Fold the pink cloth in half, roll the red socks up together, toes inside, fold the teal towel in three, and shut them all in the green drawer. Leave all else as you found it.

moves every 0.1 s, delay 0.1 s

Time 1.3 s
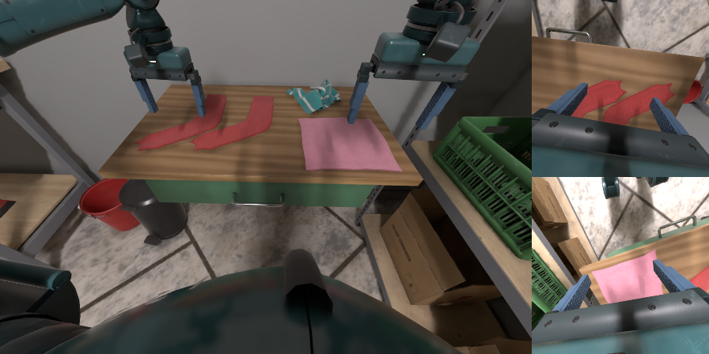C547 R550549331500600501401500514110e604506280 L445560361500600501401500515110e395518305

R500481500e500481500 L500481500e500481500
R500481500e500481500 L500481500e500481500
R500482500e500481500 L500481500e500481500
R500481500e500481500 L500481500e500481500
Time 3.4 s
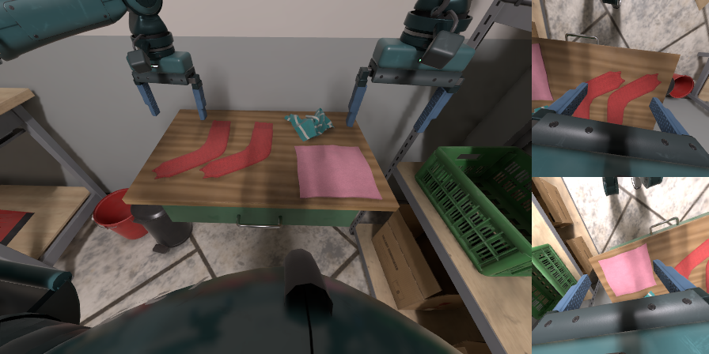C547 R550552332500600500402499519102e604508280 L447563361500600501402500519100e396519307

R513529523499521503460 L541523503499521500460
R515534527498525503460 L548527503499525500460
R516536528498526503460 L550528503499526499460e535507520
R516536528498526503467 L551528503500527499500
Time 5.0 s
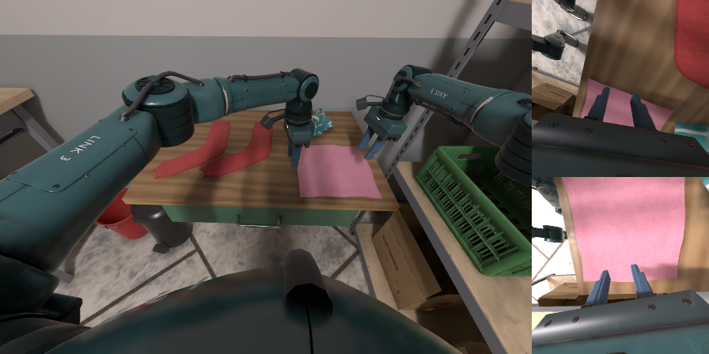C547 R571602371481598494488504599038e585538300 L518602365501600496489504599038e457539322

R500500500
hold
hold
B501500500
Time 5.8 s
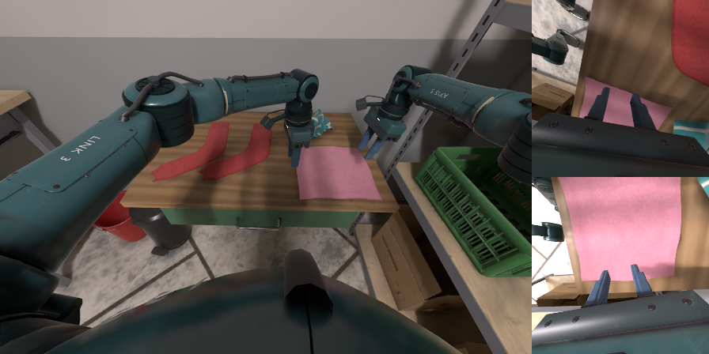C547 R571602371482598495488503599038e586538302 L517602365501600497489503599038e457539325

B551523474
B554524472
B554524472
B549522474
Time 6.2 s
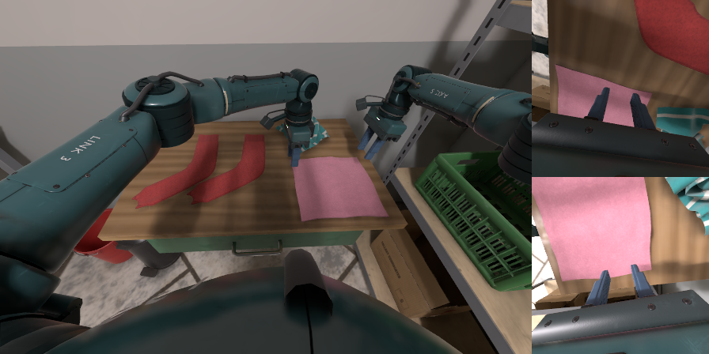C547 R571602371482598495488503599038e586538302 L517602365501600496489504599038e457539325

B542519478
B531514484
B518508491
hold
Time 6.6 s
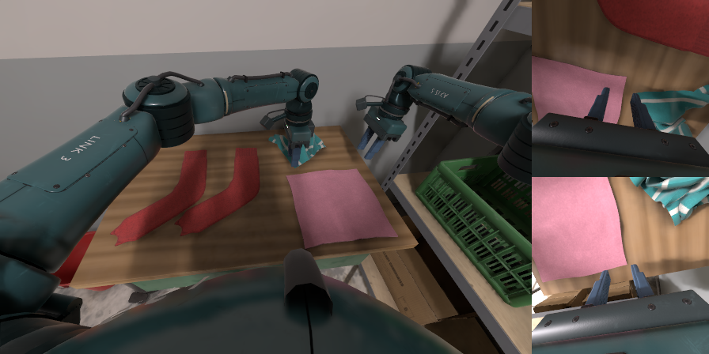C548 R571602371482598494488503599038e586538300 L517602365501600496489504599038e457539322

hold
hold
L500500501
hold
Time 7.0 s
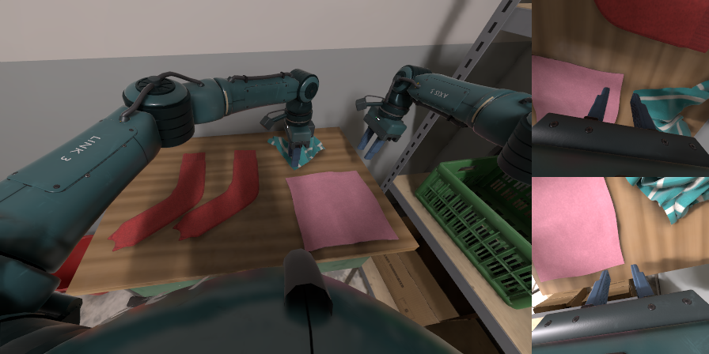C547 R571602371482598495488503599038e586538300 L517602365501600496489504599038e457539322

hold
hold
hold
R499505500 L500506500
R498512499 L501512500
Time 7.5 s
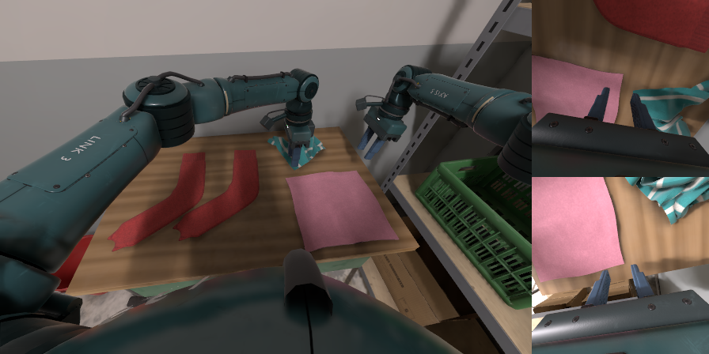C547 R571602371482598495488503599038e586538300 L517602365501600496489504599038e457539322

R496521499 L501522500
R496528498 L502529500
R495530498 L502531500
R496527499500501500500 L502528500
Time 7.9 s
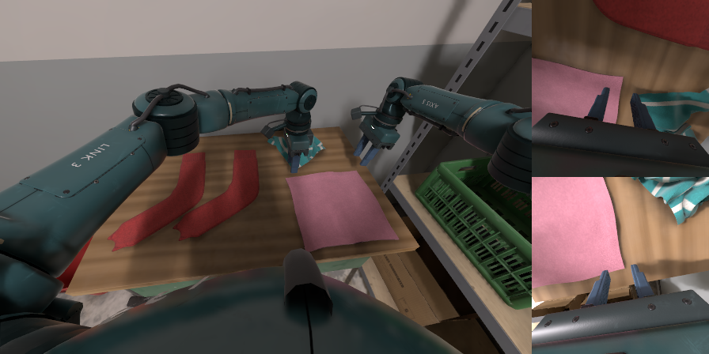C547 R570612370482598494488503599038e585544300 L518612365501600496489504599038e460546321

R498522499 L501523500
R499516500 L500517500
R500511500 L500511500
R500506500 L500506500
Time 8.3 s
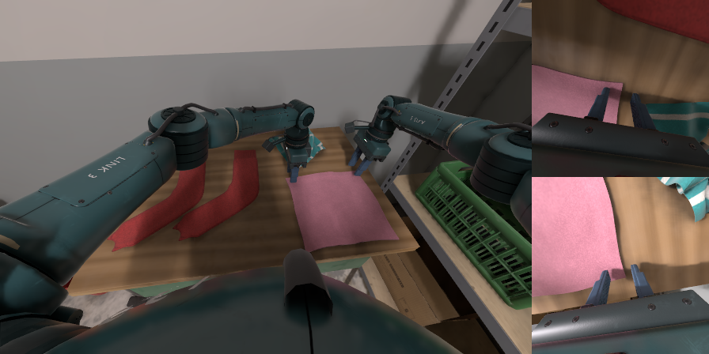C547 R569621370482598495489503599038e582548300 L518621365501600496489504599038e462550319

R500503500 L500503500
hold
hold
hold
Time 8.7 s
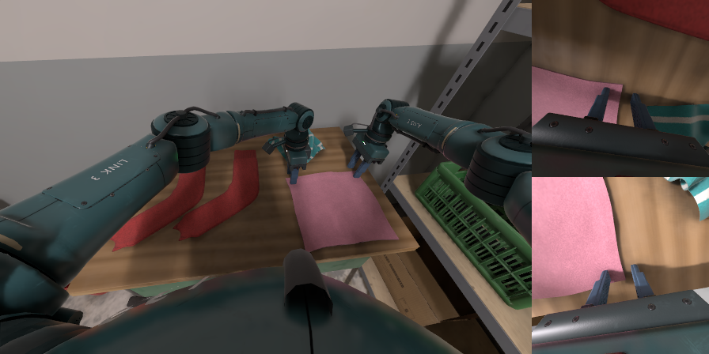C547 R569622370482598495489503599038e582549301 L518622365501600496489504599038e462551319

R500501500
R500502500
R500503500
R499503500
R499503500
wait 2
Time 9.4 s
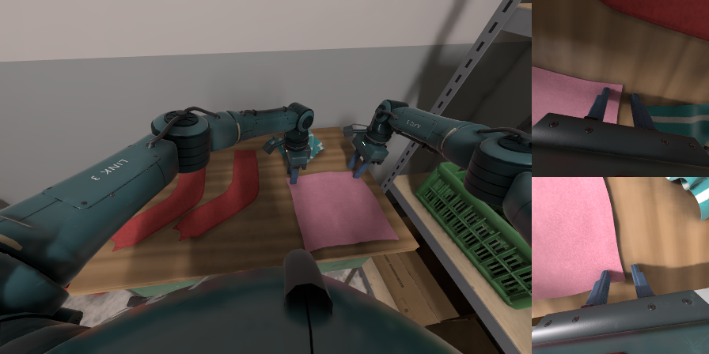C547 R569622370482598495489503599038e582549301 L518622365501600496489504599038e462551319

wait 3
R499504499500500501462 L500502499500500501462
R500504496 L500502496
R500503494 L500502495
R501504495500500500500 L500502495
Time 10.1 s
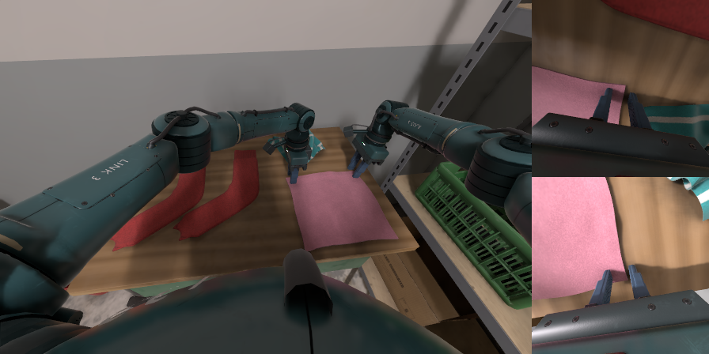C547 R569622369481598494489503599021e584548300 L519622364500600496489504599020e461551320

R501504495 L500503495
R502504493 L501503494
R502505494 L501504494
L500505496
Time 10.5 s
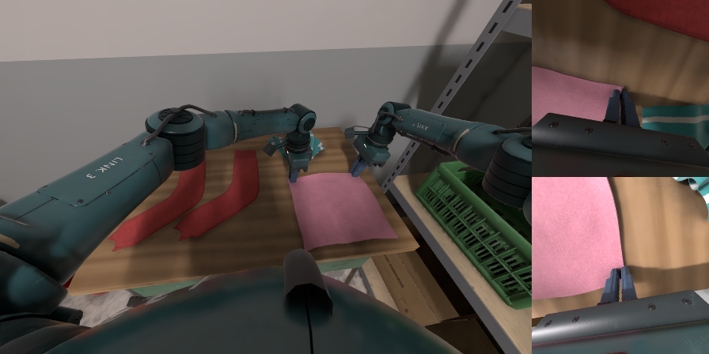C547 R569622367481598495489503599006e588547298 L519621362500600497489503599005e460550320

hold
R501505498
hold
hold
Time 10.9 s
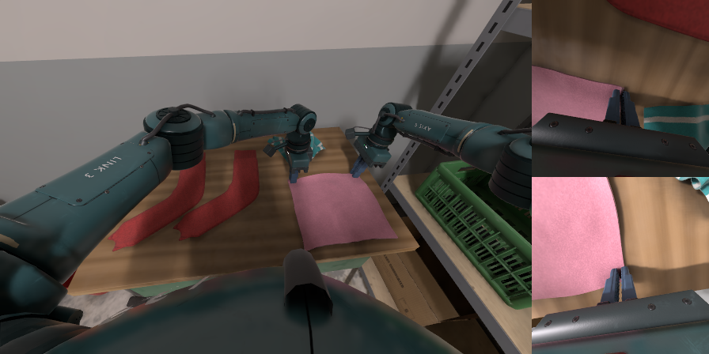C547 R569622367481598496489502599006e589547298 L519621362500600497489503599005e459550320

R502498495500500500500 L500499495501501500500
R503490491502500500500 L501491491503501500500
R504478484505500500500 L502478484506500501500
R504468477507500501500 L502467478509500501500
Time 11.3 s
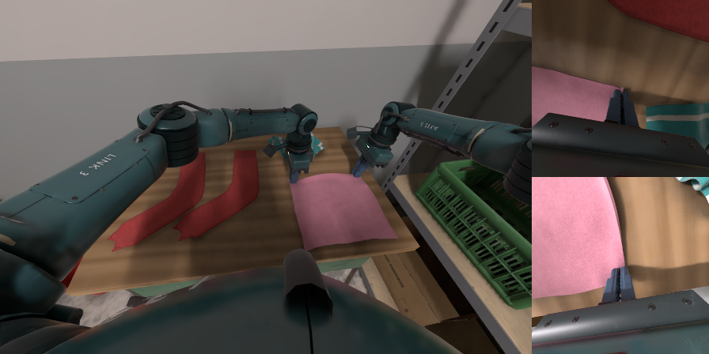C547 R569618364481598498489500599003e597542293 L519618359500600500489500599003e454546322

R504463470509501502500 L502463471510500501500e482468505
R504466465510501502500 L503466466511500501500
R504474460511500502500 L504474461511500502500
R504482455512500502500 L504482457512500502500
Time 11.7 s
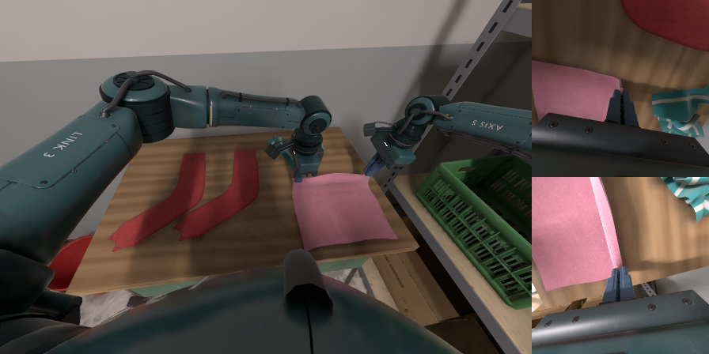C547 R571604351480597513489485598003e616533275 L521604346499599516489484598003e448534323

R505492453512500502500 L504491454513500502500
R505500452513500502500 L505500452513500502500
R504509452513500502500 L505509453512500502500e526493495
R504517454512499502500 L505516457512500501500
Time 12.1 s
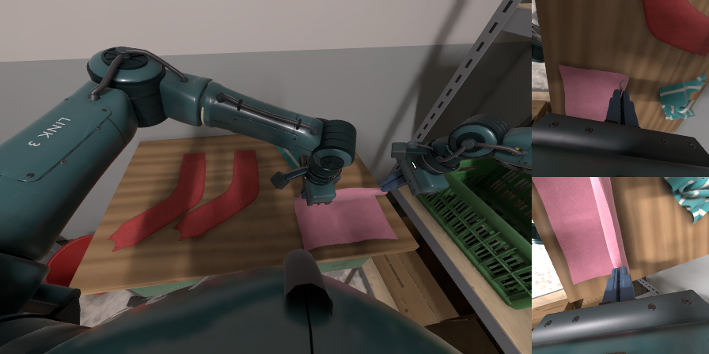C547 R573601331478592532490465593003e628535250 L523601326496594535490465593003e455529322

R503524460510499501500 L504523462511500501500
R503528467508500501500 L503528467508499501500
R502529475505500501500 L503529476505500501500
R502526483502500500500 L502526484
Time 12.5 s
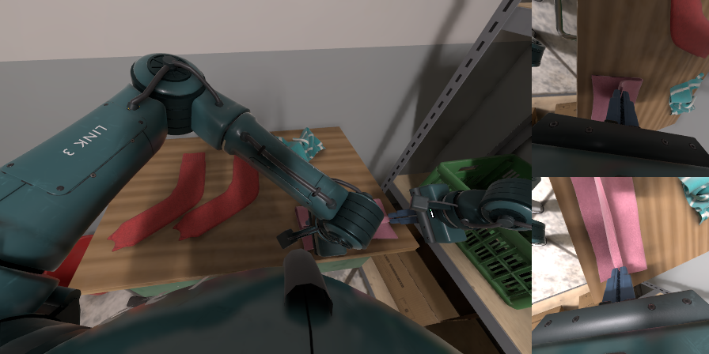C547 R575611315476586545490452587003e631540233 L524611310495588548491452587003e468534318

R501520490 L501520490501500500500
R501513494 L500513495
R501507497 L500507498
R501503499500500500500
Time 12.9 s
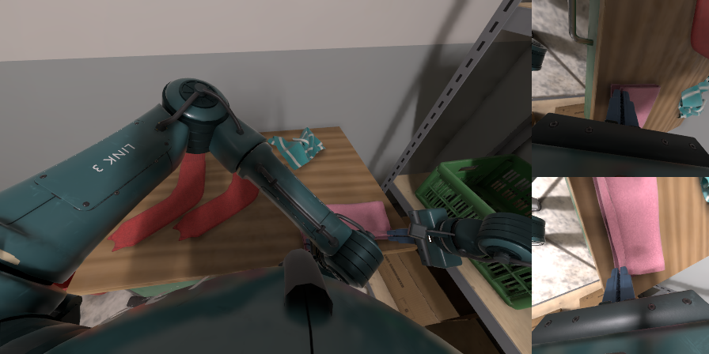C547 R575618312476586546490451587003e631541233 L525619306495587550491450586003e471539317

hold
hold
R500502500500500500535 L500500500500500500540
L500500500500500500540
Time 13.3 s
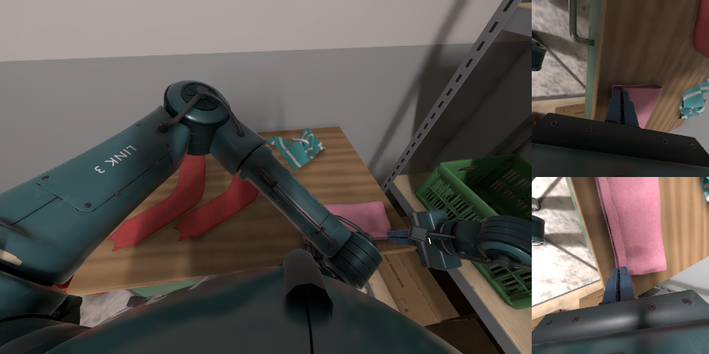C547 R575619311476585546490450586007e631541232 L525619306495587549491450586007e471539317

L500500500500500500539
hold
hold
hold
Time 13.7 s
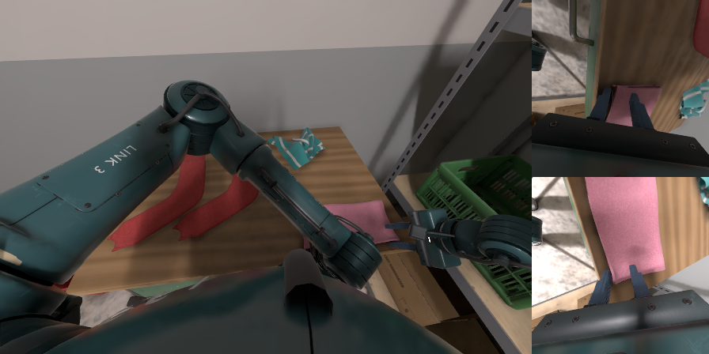C547 R575618313476585547490449586036e632541232 L525619307495587550491450586042e471539317

hold
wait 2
R501504495 L501502496
R501504494 L501501495
R501503492497500500500 L502500493498500500500
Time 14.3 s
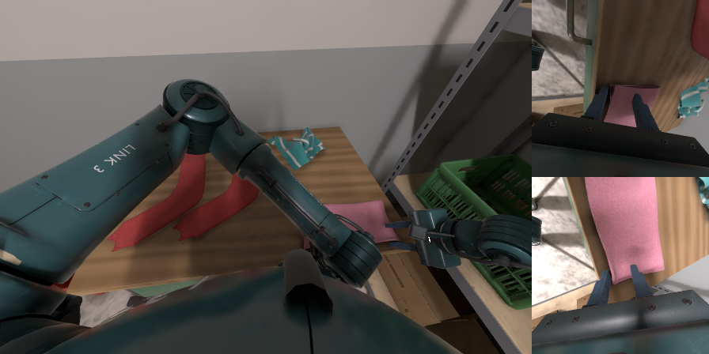C547 R575618312476585548490449585036e632541232 L525619307495586550491450586044e471539317

R500501491496500500500 L502497493497500499500
R500495490492501499500 L502490493494500499500
R500486492488501499500 L501483493489499499500
R501474497480500498500e500489520 L501474495481499498500
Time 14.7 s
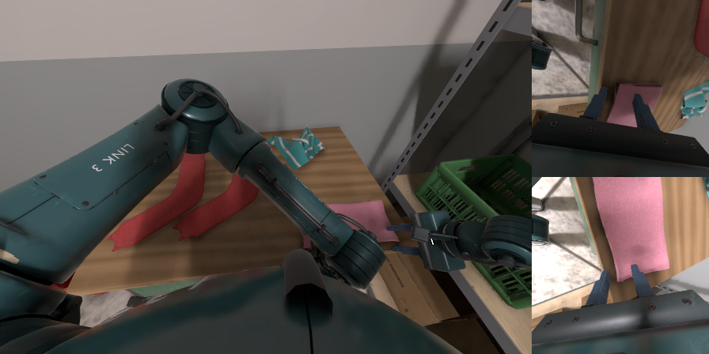C547 R576616309477588541491456589038e631540232 L525616304495590544490456589046e468537318

R502467502474499497500 L501468499474498497500
R506465513476495494500 L503467505474492495500
R513471524482490492500e490483547 L507472509479484494500
R523479535493484489500e489485540 L514481511489473495500
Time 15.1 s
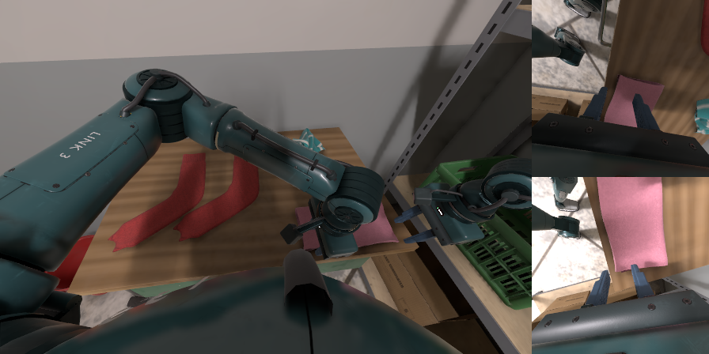C547 R578604312483598509484488598038e629534248 L526603304499599510480490597046e455537322

R532488543504478487500e490490529 L519490511498464496500
R537496547509475486500e492494522 L521496510503459497500e516496495
R538500548510475485500e492496520 L521499510504458497500e520496494
R539502549510474484500e491498520 L521503511504457496500e519499495
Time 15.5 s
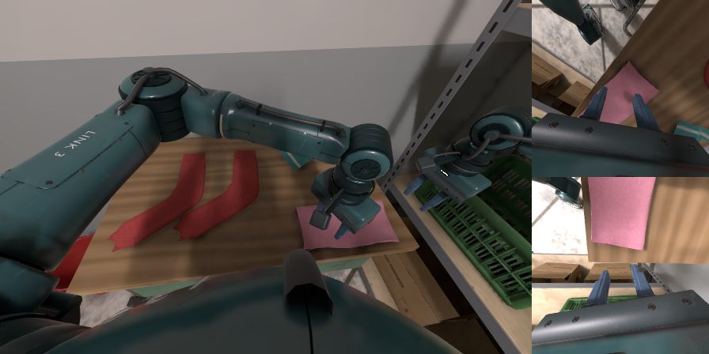C547 R591599330499599510452490587038e625530260 L534598309502600507432496573046e461535321

R539505548509474483500 L521505511504457495500
R537506546507476483500 L520506510504460494500
R533507542506478484500 L518507508504463494500
R525506532505483487500 L514506506503472495500
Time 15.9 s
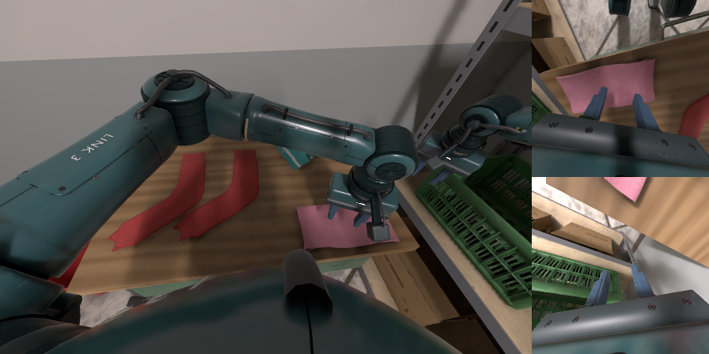C547 R607601350516596524422497563038e620531269 L543600313503599514402500520046e468537318

R517504521503489491500 L509504504502482497500
R509503511502494495500 L504502503501491498500
L501501501
hold
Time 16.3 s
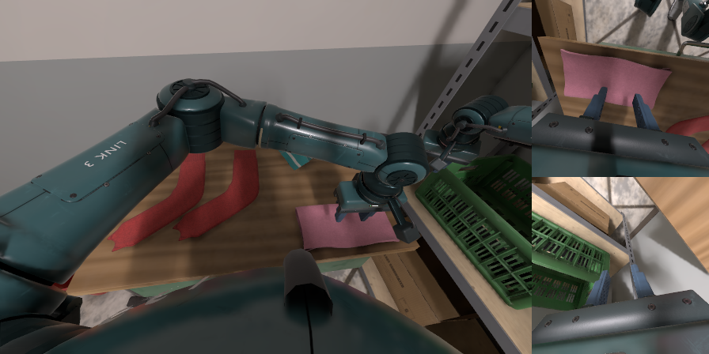C547 R613602358522593530414504551038e619532271 L546602315503598517400504496046e470538317

hold
hold
hold
B499503505
B499508513
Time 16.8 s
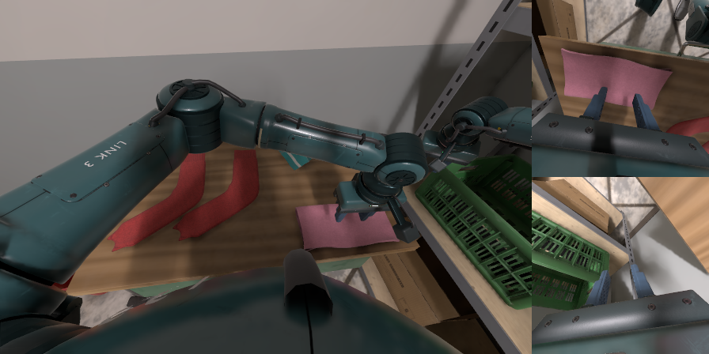C547 R613603358522593530414504551038e618532271 L546602315503598517400504497046e470538317

B499513523
R499499501 B499518531
L500500500 B498523539
B497528546
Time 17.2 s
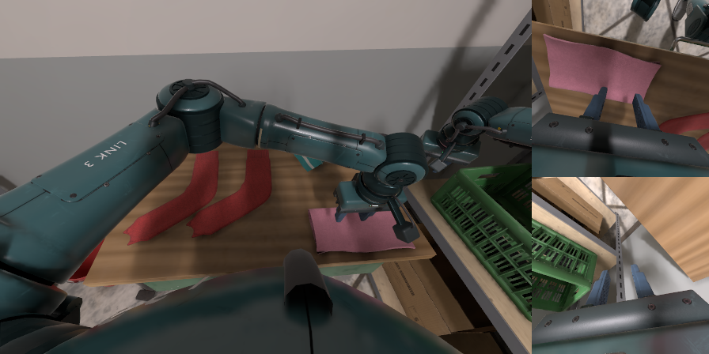C547 R613603358522593530414504551038e616532273 L546602315503598517400504497046e467538317

B496531552
B496534556
B496535559
B495536561
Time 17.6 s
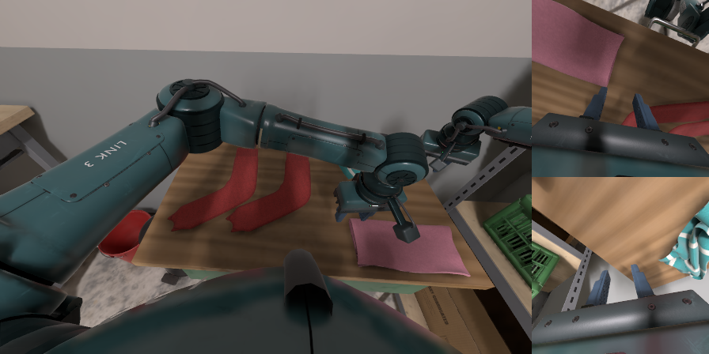C547 R613602358522593530414504551038e616532274 L546602315503598517400504497046e466538317

B495536561
B496535560
B496533557
B496531552
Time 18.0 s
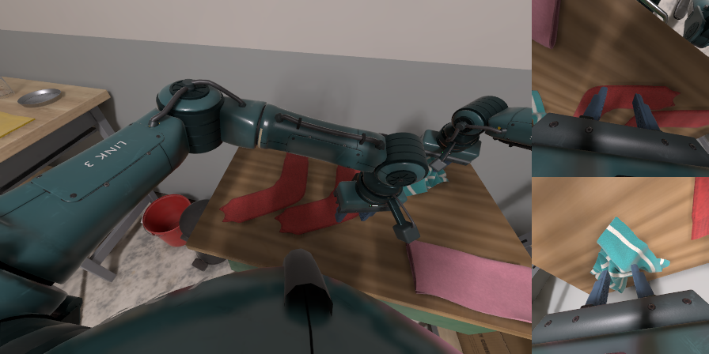C547 R613602358522593530414504551038e616532274 L547602315504598517400504497046e467538317

B497527546
B498524540
B498519532
B499514524
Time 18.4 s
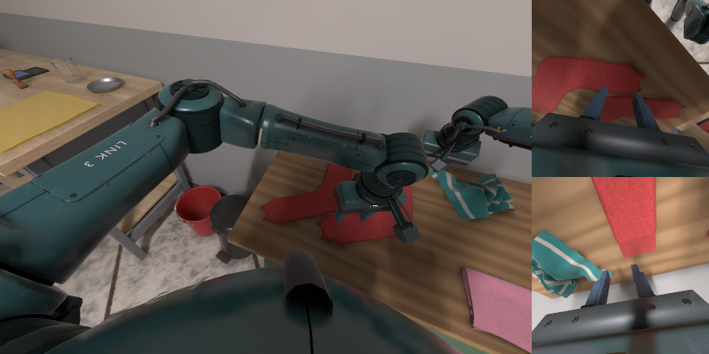C547 R613602358522593530414504551038e617532272 L547602315504598517400504497046e469538317

B499508514
hold
hold
hold
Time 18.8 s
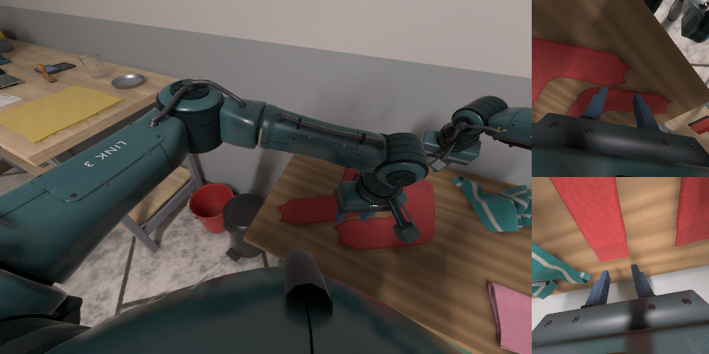C547 R613602358522593530414504551038e619532271 L547602315504598517400504497046e471538317

hold
hold
hold
R500501500 L500501500
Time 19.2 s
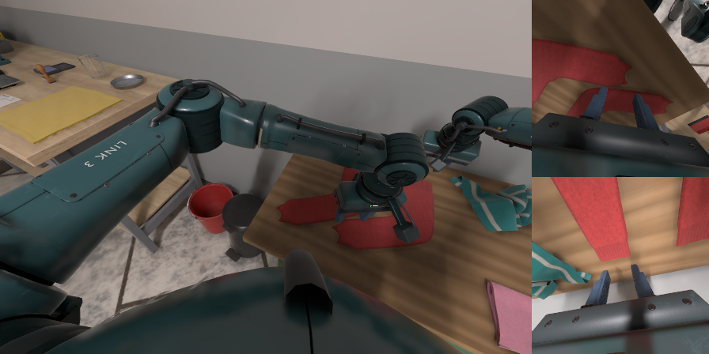C547 R613602358522593530414504551038e619532271 L547602315503598517400504497046e470538317

R498505500 L500505500
R496511501500499500500 L499511500500499500500
R494521502500498500500 L498520499500498500500
R492528503500498500500 L497528499500498500500
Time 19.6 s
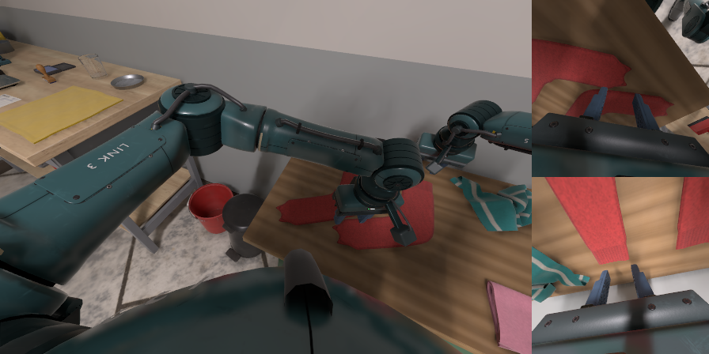C547 R611607359521593531413504550038e618534273 L546607315503598517400504496046e471541317

R492529502500498500500 L497530499500498501500
R493527502 L498527500500498501500
R496522501501499500500 L499521499
R498516501 L500516500
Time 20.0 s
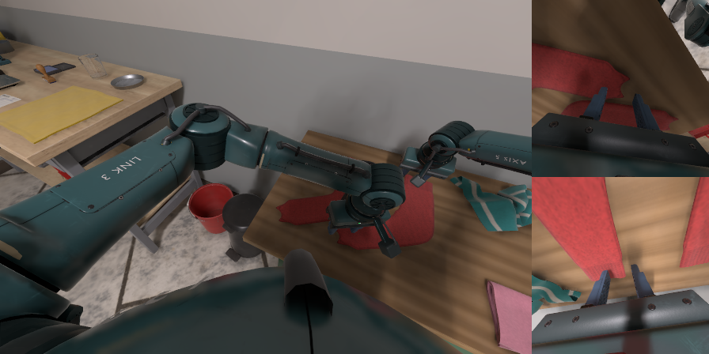C547 R608619360521593531412503548038e616539275 L545618314502598517400503493046e471547316

R500510500 L500511500
R500507500 L500507500
hold
hold
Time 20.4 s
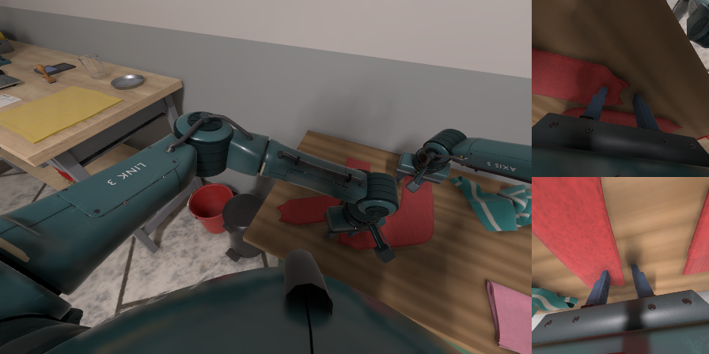C547 R608621360521592532412503548038e616540276 L545622315502598518400503493046e472550316

L500501500
Le501497500
hold
hold
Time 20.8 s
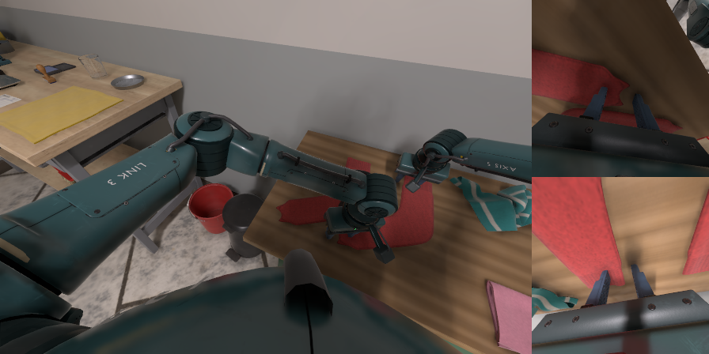C547 R608622360521592532412503548038e616540276 L545622314502598517400503493046e472549316

hold
L500501501
L500502501
L500503501
L500503501
hold
L500503501
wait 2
R501504499499500500462 L501503501500499500460
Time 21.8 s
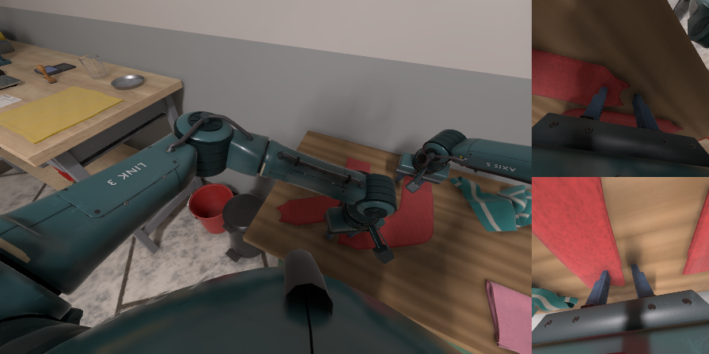C547 R608622360521592532412503548038e616541276 L545622315502598517400504493046e472549316

R503504498 L504503501500499500460
R506504497 L507503502500500501460
R506503496 L507503501500500501465
R505503496 L507503501500500501500
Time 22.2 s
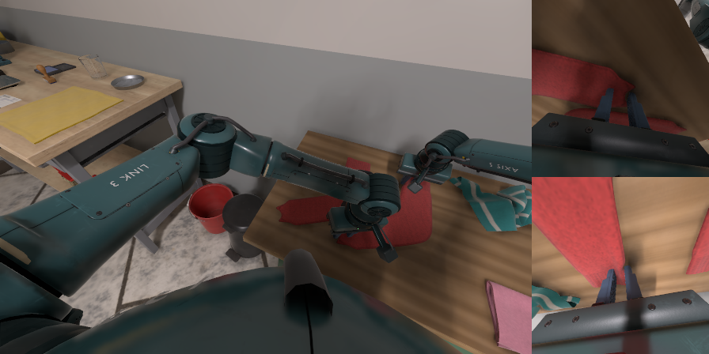C547 R610621359521592532412504548007e616540275 L548622315503598518400504493017e474550315

R504504497 L506503501
R504504497 L505504501
R504504497
hold
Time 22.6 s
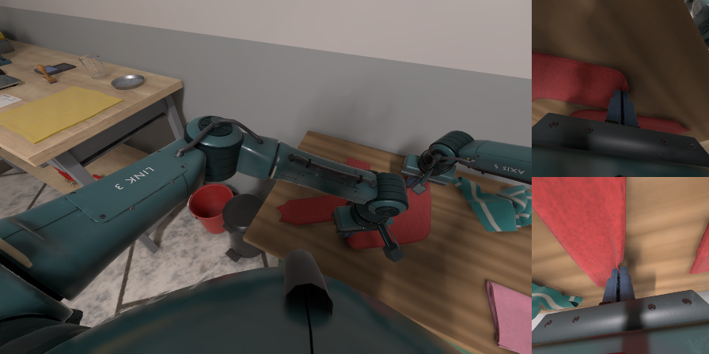C547 R611621358521592532412503547002e617540274 L550622315502598518400504493002e476550314

hold
hold
R501497499499500501500 L500496500500500501500
R500489500500500502500 L499487501
R495476503501499502500 L495475503500499502500
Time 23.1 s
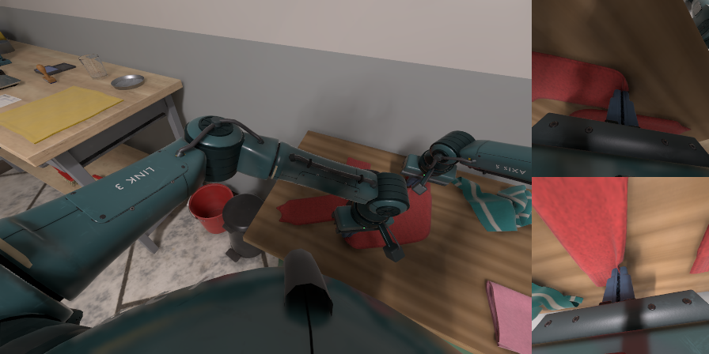C547 R611620358520593531412503547002e618539273 L550621315501598518400503493002e476549314

R487468506500499502500 L489466506500499503500
R478467512500498502500 L481466509500498502500
R471472517500497501500 L473471512500497501500
R464480521500497500500 L467480514500496501500
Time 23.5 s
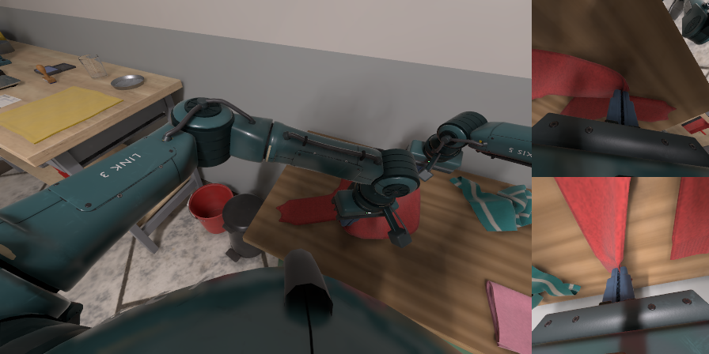C547 R605607362516593533411500545002e616535275 L544607318499598518400500490002e468541318

R460489523500497500500 L464489515499497501500e467488512
R458499523500497500500 L463499516499497500500
R459507522501497500500e473503528 L462507517500497500500
R461515522e471505526 L464516515
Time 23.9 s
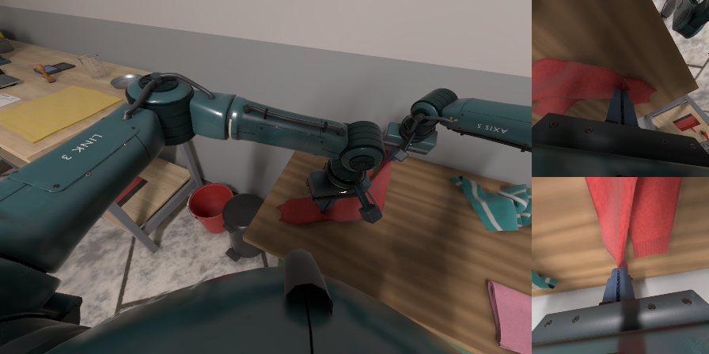C547 R587604371515593533409500541002e606534287 L528603325498598517401500486002e453538322

R464521520501499500500 L467522513500499501500
R472525515 L475526511
R480525511 L483525508500500501500
R488521506 L494518505499500504500
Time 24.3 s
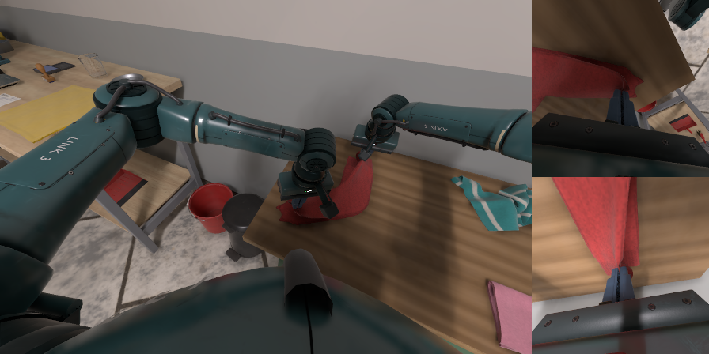C547 R573613378515593534408500540002e595540295 L516612330497598517401499484002e443543323

R494515503 L504509505499500507500
R498507502 L515499504499500510500
L521494504499500512500
L523495504498500513500
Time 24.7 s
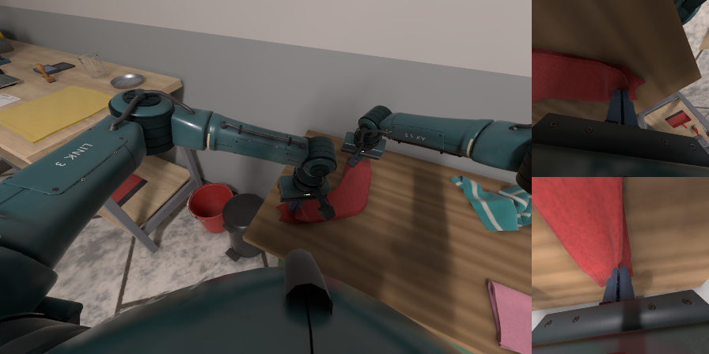C547 R571618380514593534408500540002e592542296 L519615332485598515402488484002e456543322

L523500503498500513500
L521506503498500513500
L519510503498500512500
L513510502499500508500
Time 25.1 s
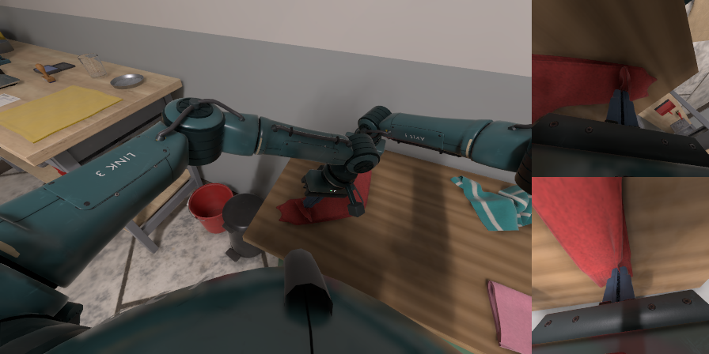C547 R571618380514593534408500540002e592542296 L528616334466593512406468485002e477547314

R500501500 L507508501500500504500
L502505501500500502500
hold
hold
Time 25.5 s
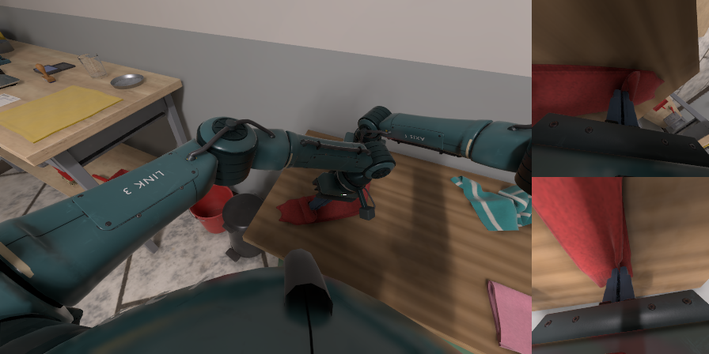C547 R571618380514593534408500540002e592542296 L531619334460591511409462485002e482549311

hold
R500499500500499500540 L499499500500500500532
R500498500 L498498501
R500494501500500499500 L498495501e497493502
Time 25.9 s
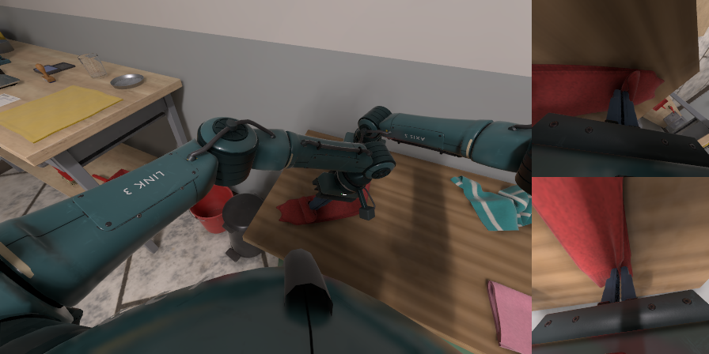C547 R571618380514593534408500539014e592542296 L530618334460591511409462485002e481549311

R499489501 L498490500500500499500
R499482501500501500500 L499483499500500498500
R500477500500504502500 L497478497499500497500
R500478500501509504500 L486476496498500492500
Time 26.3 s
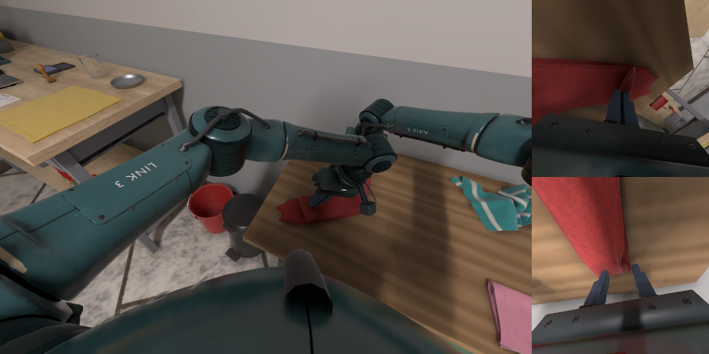C547 R571611380515593534409499542042e593538296 L529612334463592511408465485012e478544314

R499483500501514505500 L473476494496500486500
R499488500500519506500e499498501 L460477492495500482500e421485524
R499491500500523508500e496497502 L452477491494500480500e410488517
R497492498500526509500 L447479490494500482500e410493506
